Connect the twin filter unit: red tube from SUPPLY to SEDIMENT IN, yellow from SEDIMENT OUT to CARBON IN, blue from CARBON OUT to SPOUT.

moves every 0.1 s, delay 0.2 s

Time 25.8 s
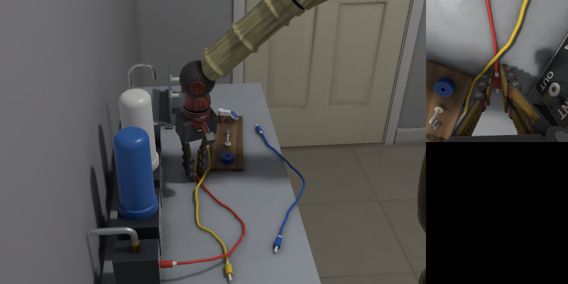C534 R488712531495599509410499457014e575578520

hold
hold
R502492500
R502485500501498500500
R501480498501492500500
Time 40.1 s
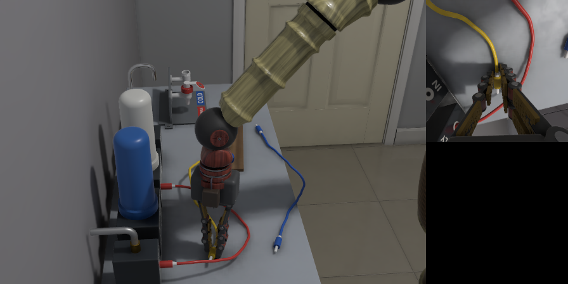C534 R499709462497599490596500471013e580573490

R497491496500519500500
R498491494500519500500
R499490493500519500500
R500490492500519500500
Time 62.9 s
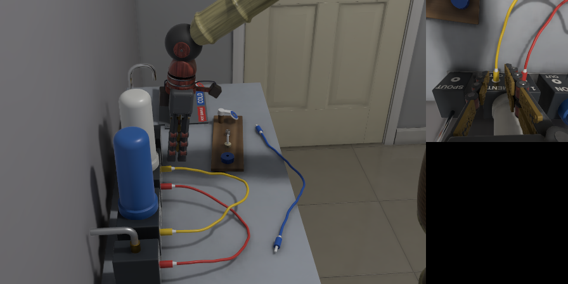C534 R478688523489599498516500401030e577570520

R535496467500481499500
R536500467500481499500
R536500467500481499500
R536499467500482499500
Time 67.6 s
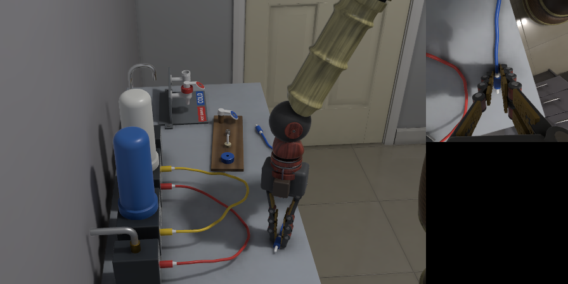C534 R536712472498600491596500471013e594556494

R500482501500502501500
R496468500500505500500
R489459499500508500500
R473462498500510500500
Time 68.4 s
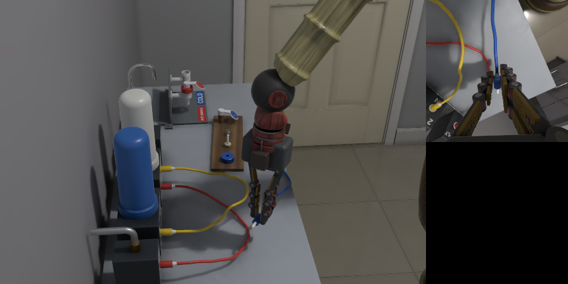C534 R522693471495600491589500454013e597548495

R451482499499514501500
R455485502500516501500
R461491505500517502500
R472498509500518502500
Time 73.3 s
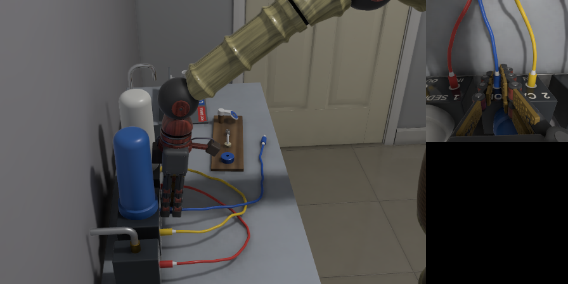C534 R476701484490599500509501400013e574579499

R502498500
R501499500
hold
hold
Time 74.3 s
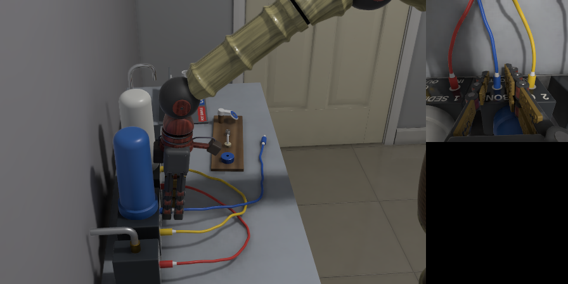C534 R477701484490600500509501400030e574579499

hold
R504491500
R507483500
R512471503500503501500
R518465508500506500500
R521471517500511500500
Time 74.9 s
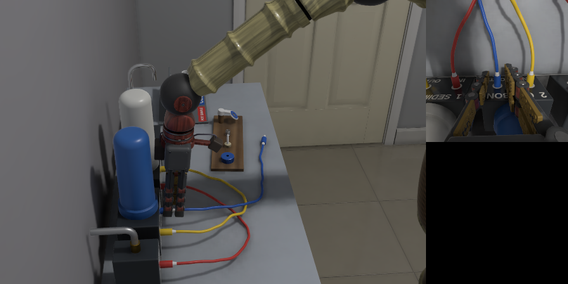C534 R478698484490599500509501400030e575576499

R522485524500516499500
R522495528500518499500
R519498528500518500500
R520500528500518500500
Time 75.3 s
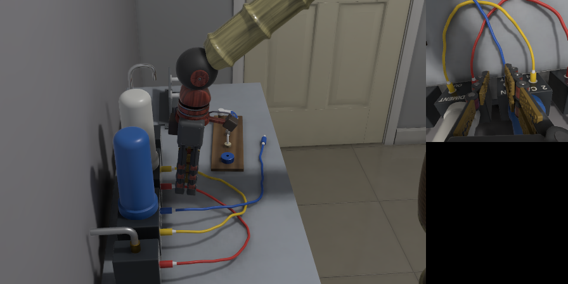C534 R486688491490599501493501400030e582563502

R521499528500518500500
R521498527500518500500
R521499528500518500500
R520499528500518499500
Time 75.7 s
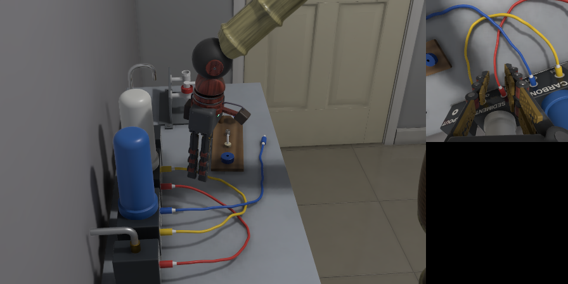C534 R494688504490599503466500406030e586557508

R520499528500518499500
R520499527501518500500
R521499528501518500500
R521499527500518500500
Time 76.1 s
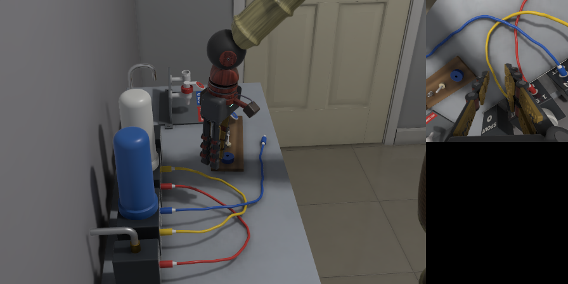C534 R502688516492599505442499419030e590553514

R520498528500518500500
R521499528500518499500
R520499528500518499500
R521500527501518500500
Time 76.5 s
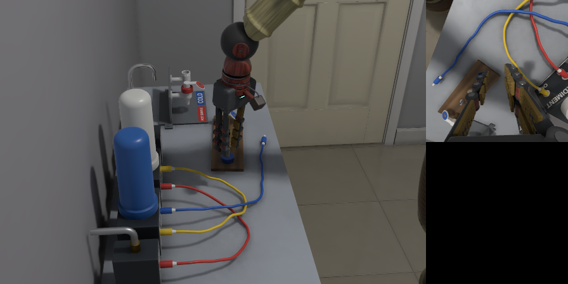C534 R510688529493599508422499438030e594550519

R520499527501518500500
R521499527500518500500
R520499528500517500500
R520500528501518500500
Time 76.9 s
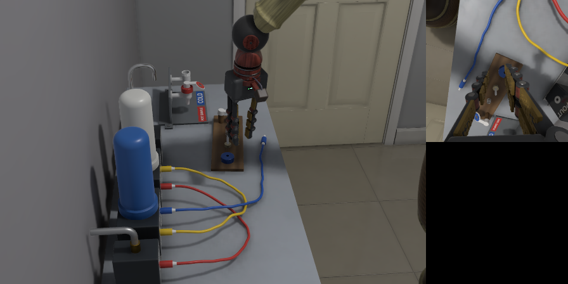C534 R518689541496599509408500461030e597547525

R521502527501518499500
R520506526500518500500
R518510525500518500500
R517515521500517500500
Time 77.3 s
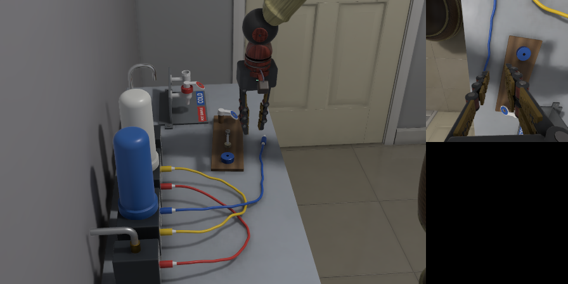C534 R527690554499599510401500487030e600546531

R514517516501515500500
R510514511501510500500
R506509506501506500500
R504503503
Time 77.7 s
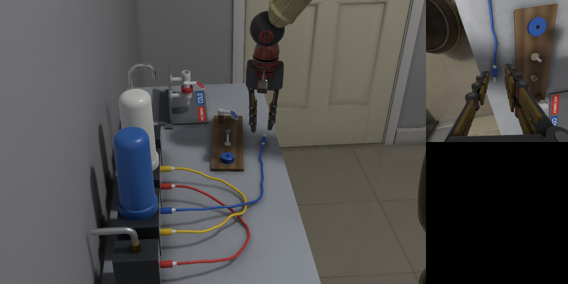C534 R533697564501600510401500513030e599549537

R503499501500501500500
hold
hold
R500506499500499500500
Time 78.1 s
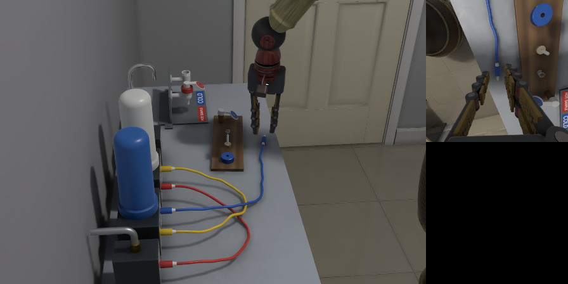C534 R535700565502599510402500519030e599551539

R500514499
R501522498501499500500
R501525499
R502520499500499500500
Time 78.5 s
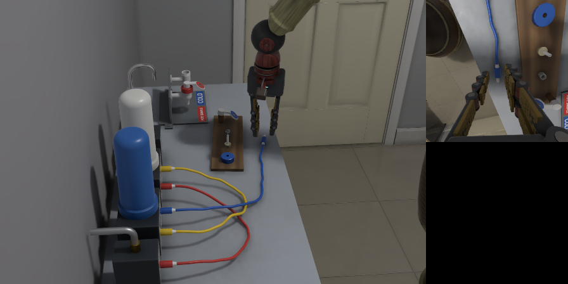C534 R534703565502599510402500518030e597553539

R501511500
hold
R503501499500500500470
hold
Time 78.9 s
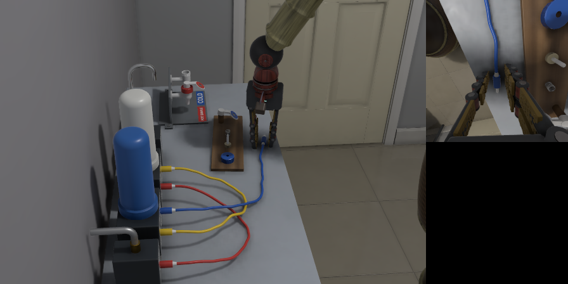C534 R534712565502599510401500517030e593559540

hold
hold
hold
hold
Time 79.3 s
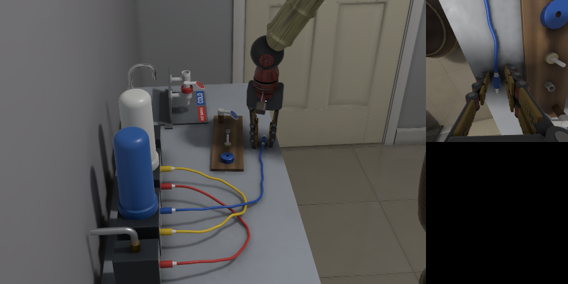C534 R534712565501599510401499517028e593559540

hold
hold
hold
hold
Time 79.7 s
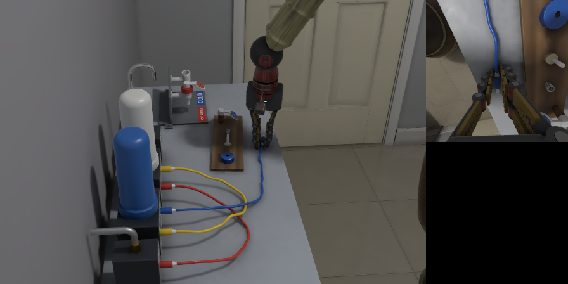C534 R534712565501599510401500517014e593559540

R503492499
R503484499500498500500
R501476500500493500500
R501472500500487500500
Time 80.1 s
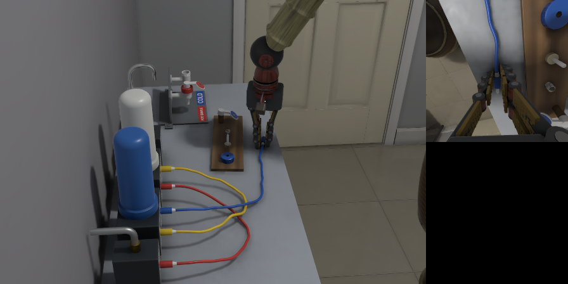C534 R534711565502599510401500517013e593559540

R500471499500483500500
R498472499500482500500
R493476497500481499500
R487479496500481499500
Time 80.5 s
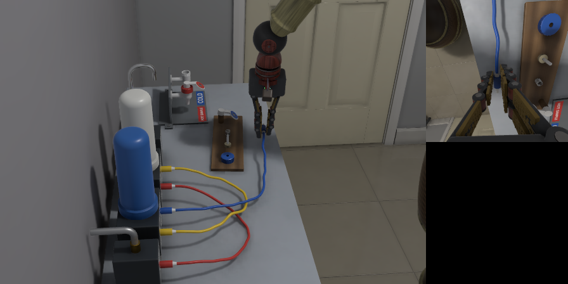C534 R534701565499599511400499500013e599551538

R481485494500481500500
R478490493500481500500
R477494492500482500500
R476494492500482501500
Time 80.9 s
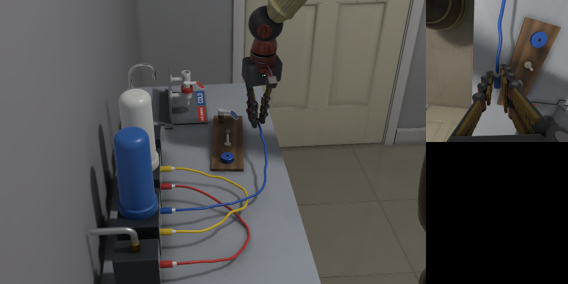C534 R528692563497599510404500471013e600548536

R477496492500481501500
R477496492500481501500
R476495492500481501500
R476495493500481500500
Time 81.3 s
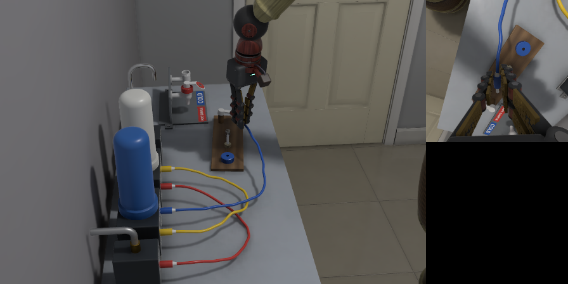C534 R518691560495599509416501445013e596550535

R477496493500482500500
R476496493500482501500
R477496492500481501500
R477495492500481501500
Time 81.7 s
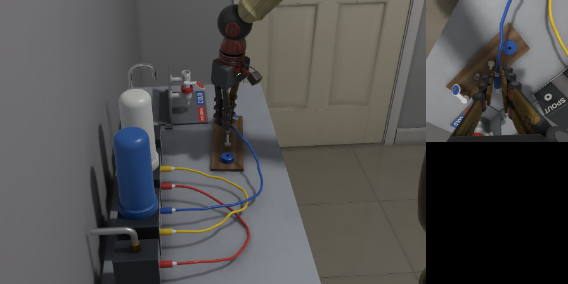C534 R506690557493599507435501424013e591554534

R477495492500481500500
R478497492500482500500
R478499493500483501500
R479501494500483501500
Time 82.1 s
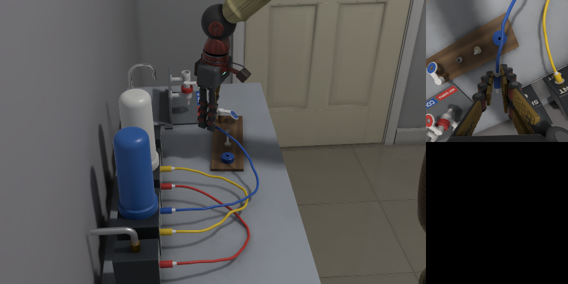C534 R496688553491599505459501409013e587559533

R483505495500484500500
R486508496500486500500
R489511496499487501500
R491511497500488501500
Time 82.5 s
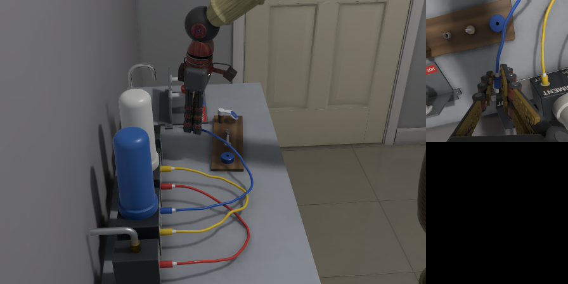C534 R486690550490599502484501401013e582566532

R494511499500488501500
R496513499500490501500
R496514499500494501500
R497513499500497500500
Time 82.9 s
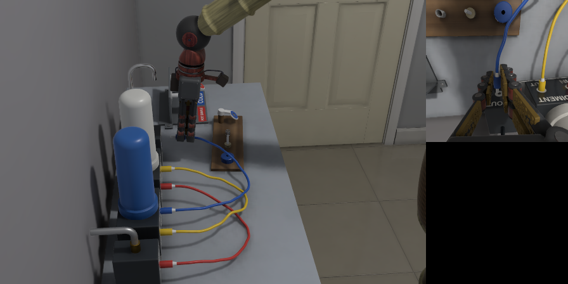C534 R482696549490600500503500400013e578573533

R498507499
hold
hold
hold
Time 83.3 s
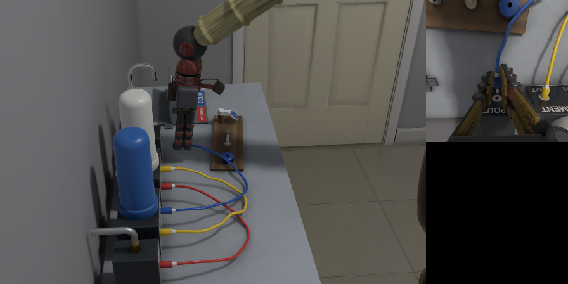C534 R479702549490599499509500400013e576578533

hold
R497498501500499500500
R494497501
R493497501
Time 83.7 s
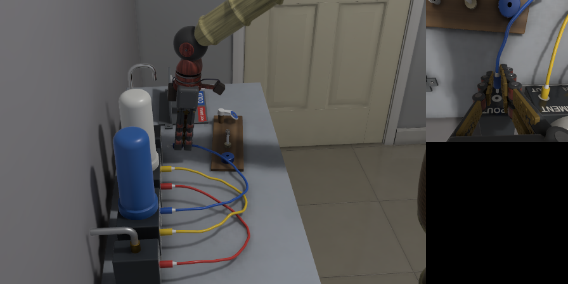C534 R479702549490599499509500400013e575578534

R493497500
R493496499
R494497499
R493497499500500502500
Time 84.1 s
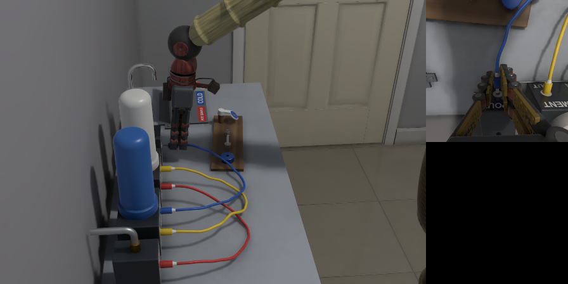C534 R476701549490599499510500400013e574581534

R491496499
R490496499500500503500
R489496499
R488495499500500504500
